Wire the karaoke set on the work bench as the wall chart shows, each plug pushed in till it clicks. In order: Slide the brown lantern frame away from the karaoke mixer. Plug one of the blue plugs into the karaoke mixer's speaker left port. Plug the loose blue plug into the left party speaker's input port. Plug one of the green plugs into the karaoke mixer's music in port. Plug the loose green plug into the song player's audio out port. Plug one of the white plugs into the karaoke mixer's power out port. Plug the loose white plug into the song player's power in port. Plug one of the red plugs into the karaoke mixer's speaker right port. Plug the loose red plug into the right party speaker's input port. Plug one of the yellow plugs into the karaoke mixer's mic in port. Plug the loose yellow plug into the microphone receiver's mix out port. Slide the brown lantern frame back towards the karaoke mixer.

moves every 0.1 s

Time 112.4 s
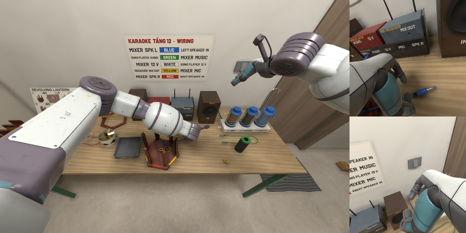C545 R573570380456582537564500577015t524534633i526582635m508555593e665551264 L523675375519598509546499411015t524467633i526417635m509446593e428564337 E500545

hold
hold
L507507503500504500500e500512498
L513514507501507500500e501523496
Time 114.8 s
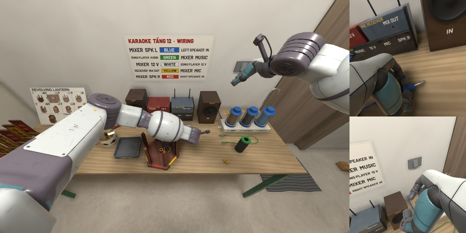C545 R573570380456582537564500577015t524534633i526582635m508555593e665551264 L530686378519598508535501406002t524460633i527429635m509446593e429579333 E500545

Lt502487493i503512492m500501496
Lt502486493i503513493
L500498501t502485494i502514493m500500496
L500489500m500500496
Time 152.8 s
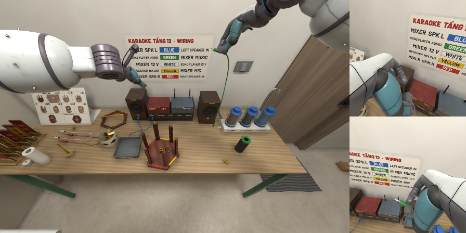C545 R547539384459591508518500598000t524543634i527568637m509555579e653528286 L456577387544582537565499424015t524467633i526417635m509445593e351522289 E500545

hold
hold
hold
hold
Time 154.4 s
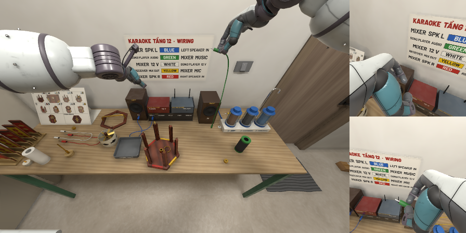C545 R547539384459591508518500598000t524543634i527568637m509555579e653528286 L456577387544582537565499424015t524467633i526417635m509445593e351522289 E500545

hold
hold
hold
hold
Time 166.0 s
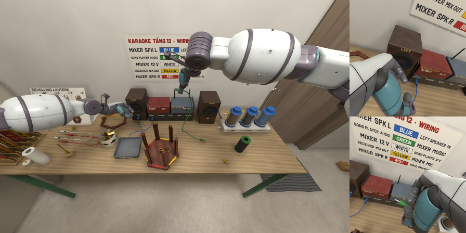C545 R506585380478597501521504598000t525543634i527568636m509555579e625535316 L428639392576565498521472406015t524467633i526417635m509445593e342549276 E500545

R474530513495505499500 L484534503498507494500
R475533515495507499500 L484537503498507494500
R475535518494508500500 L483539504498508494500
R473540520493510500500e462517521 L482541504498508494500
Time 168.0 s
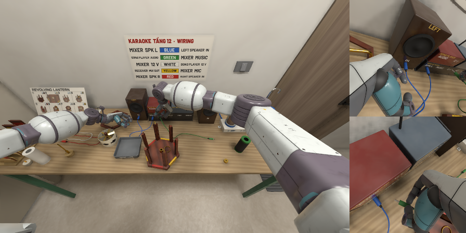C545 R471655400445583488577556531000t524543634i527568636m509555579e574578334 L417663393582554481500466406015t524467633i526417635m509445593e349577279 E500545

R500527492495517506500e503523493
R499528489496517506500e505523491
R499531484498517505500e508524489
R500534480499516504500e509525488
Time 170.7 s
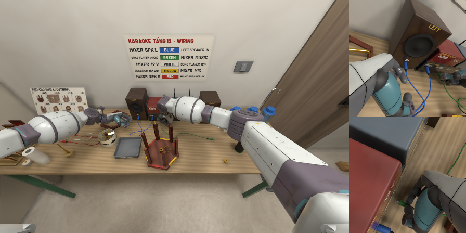C545 R472675407437575520576564501000t524543634i527568636m509555579e573593328 L417663393582554481500466406015t524467633i526417635m509445593e348577279 E500545

R501501504501501500500
R501501507
R501501508501500500500
R500500507
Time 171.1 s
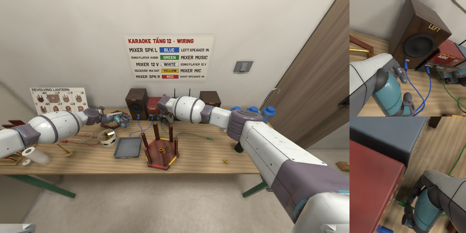C545 R472676410437575521576564501000t524543634i527568636m509555579e572593328 L417663393582554481500466406015t524467633i526417635m509445593e348577279 E500545

R500500506
R500499505
R500499504
hold
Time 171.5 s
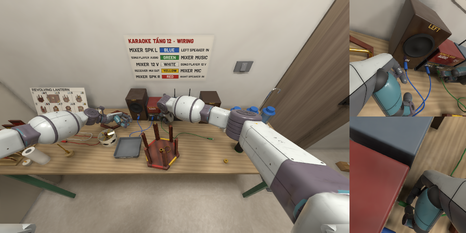C545 R472675411437575521577564502000t524543634i527568637m509555579e571593328 L417663393582554481500466406015t524467633i526417635m509445593e348577279 E500545

hold
hold
R500500503
R500500506
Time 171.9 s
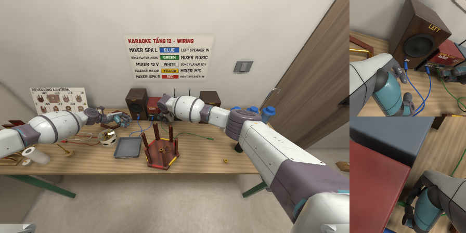C545 R472676412437575521577564502000t523543634i527568637m509555579e571593328 L417663393582554481500466406015t524467633i526417635m509445593e348576279 E500545

R500500509
R500500510
R500500511 L500500501
R500499512
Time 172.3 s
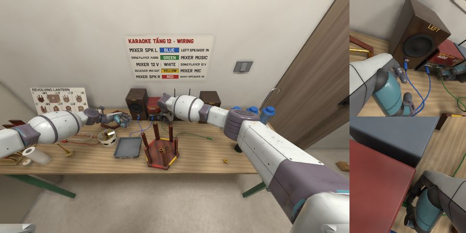C545 R472676414437575521576564502000t519544633i527569637m509555579e569593329 L417662393582554481500466406015t524467633i526417635m509445593e348576280 E500545

R500499511
Rt507515492i503484489
hold
hold
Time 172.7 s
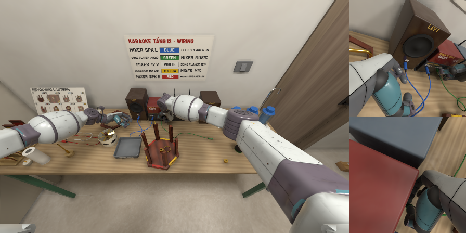C545 R472676415437575521577564501000t520545633i530569637m509555579e568593329 L417662393582554481500466406015t524467633i526417635m509445593e348576279 E500545

hold
R501500508
R501500510 L500502501
hold
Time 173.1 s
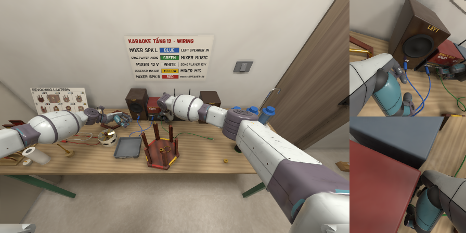C545 R472676416437575521576564501000t519544633i530569637m509555579e568593329 L417662393582554481500467406015t524467633i526417635m509445593e348576280 E500545

hold
hold
R501500508
R501500510
hold
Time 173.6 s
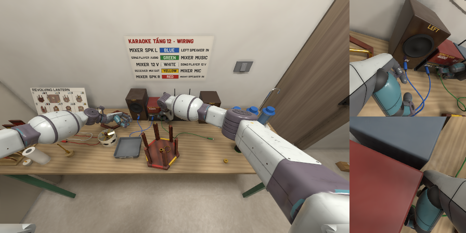C545 R472676417437575521576564501000t519544633i530568637m509555579e567593330 L417662393582554481500467406015t524467633i526417635m509445593e348576280 E500545

hold
hold
R501500505t506512495i499487492m500501499
R501500504500500500500t506510496i499489494
R501501501t506508497i501491495
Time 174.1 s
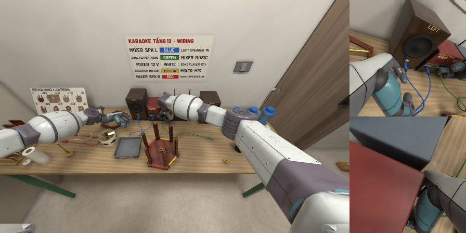C545 R472676417437575521577564501000t519544633i527569637m509556578e567593329 L417662393582554481500466406015t524467633i526417635m509445593e348576279 E500545

R501501498t506507497i502492495e502497501
R501501497t504506498i501493496
R501501497t503506498i500494496
R501502497500500500500t502505498
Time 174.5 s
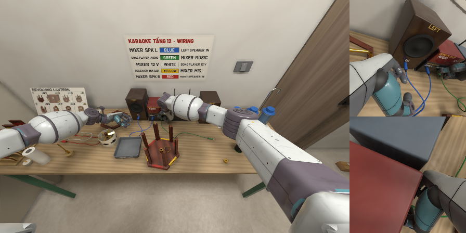C545 R472676416437575521576564501000t522543633i527568636m509556578e568592329 L417663393582554481500466406015t524467633i526417635m509445593e349577279 E500545

Ri501495497
Rt500505498
hold
Rm500499501
R500500499t500503499i500498499
Rt501500500i499500500m500501500
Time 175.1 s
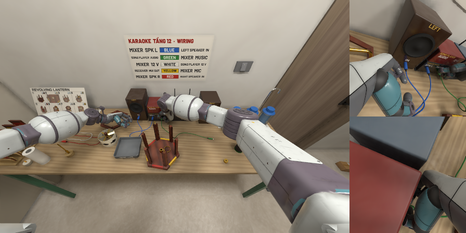C545 R472676416437575521577564501000t523542633i527568636m509556579e568593329 L417663393582554481500466406015t524467633i526417635m509445593e349577279 E500545

Rt500499500i500501500m500501499
Rt500499500
Rt500499500i500502500
Rt500499500
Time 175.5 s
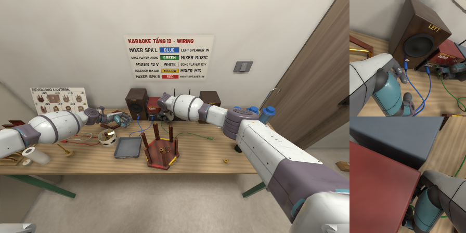C545 R472676415437575521577564501002t523541634i527569636m509557578e568593329 L417663393582554481500466406015t524467633i526417635m509445593e349577279 E500545

Rt500495500i500505500m500500501
Rt500491499i499510499m500499506
Rt500488500i498512499m500498509
Rt501494500m500498509
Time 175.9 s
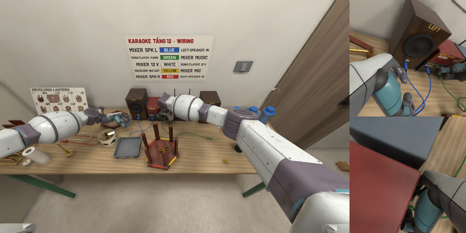C545 R472676415437575521577564501014t523532633i526579635m509555584e568593329 L417663393582554481500466406015t524467633i526417635m509445593e349577279 E500545

Rt501500500m500499508
Rt501503500i500501500
Rt500503500m500500504
hold
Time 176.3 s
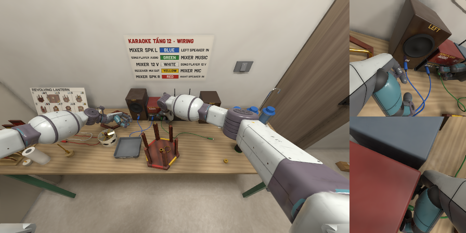C545 R472676415437575521576564501016t524533633i526583635m509554592e568593329 L417663393582554481500466406015t524467633i526417635m509445593e349577279 E500545

R504496497
R510488493
R514483484
R513483472499499500500
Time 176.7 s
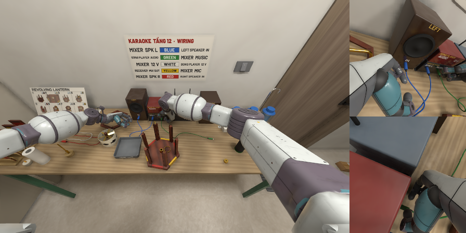C545 R475672412437575522577564501015t524533633i526583635m509554593e574591328 L417663393582554481500466406015t524467633i526417635m509445593e349577279 E500545

R510488466e530497495
R506492469e524498496
R503496479
R501499490
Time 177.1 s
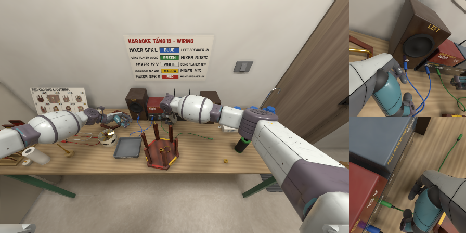C545 R478668401437575521577564501015t524533633i526583635m509554593e584591327 L417663393582554481500466406015t524467633i526417635m509445593e348577279 E500545

hold
hold
hold
R509493499501499499500 L500488500
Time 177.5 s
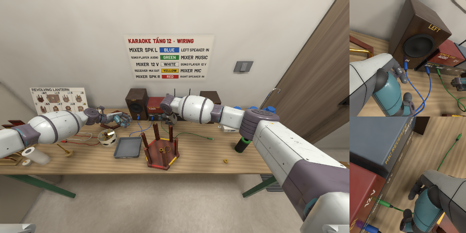C545 R479668400437575521577564501015t524533633i526583635m509554593e585591326 L417663393582554481500466406015t524467633i526417635m509445593e348576279 E500545

R519484497503497498500 L500474500
R532474495505495497500 L502456500e490474495
R540469493506494496500 L507449499500500501500
R545466492506493495500e544475491 L517445498501501503500
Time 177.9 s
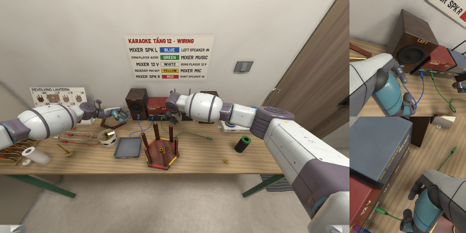C545 R490659399439576522579561509015t524533633i526583635m509554593e597586324 L418648393582555481501467406015t524467633i526417635m509445593e345568277 E500545

R545466492506493495500e544474489 L527450497501501505500
R544466492506493495500e544475487 L539459496502502507500
R545465493506492495500e543476484 L547467496503502508500
R545465493506492495500e542476482 L555480494503502509500
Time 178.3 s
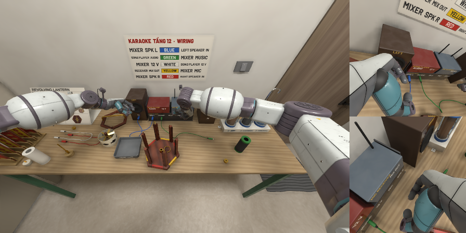C545 R508645395442578523581553522015t524533633i526583635m509554593e614576319 L432631391576562482502469405015t524467633i526417635m509445593e343556278 E500545

R545465494506493495500e541476479 L559486494504502510500
R544464493506493496500e539476477 L560491493504502510500
R545465493506493496500e539477474 L560493493504502510500
R545465492506493495500e538477472 L560495493504502510500
